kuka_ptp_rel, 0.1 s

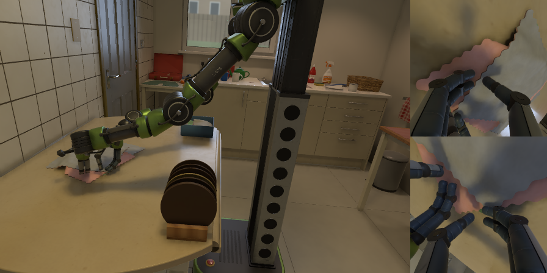R joints -31 30 48 61 -24 122, 631 206 811, 18 43 -89, -63 -64 -44, 13, tips 0 -16 146, 12 14 146, -12 15 147. L joints 12 34 41 68 -63 85, 721 213 806, 23 -34 -91, 52 -75 41, 13, tips 0 16 145, 12 -15 146, -12 -15 147. Torso joints 656. Base. Camera 188 1120 1342, 3 -93 -36, -100 -6 6

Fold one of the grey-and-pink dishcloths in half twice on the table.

R: PTP_REL {A1 0.00, A2 0.36, A3 -0.92, A4 1.11, A5 0.26, A6 -1.21}
R: GRIP(13.7)
L: PTP_REL {A1 0.08, A2 0.36, A3 -0.98, A4 0.29, A5 0.15, A6 -0.68}
L: GRIP(13.6)
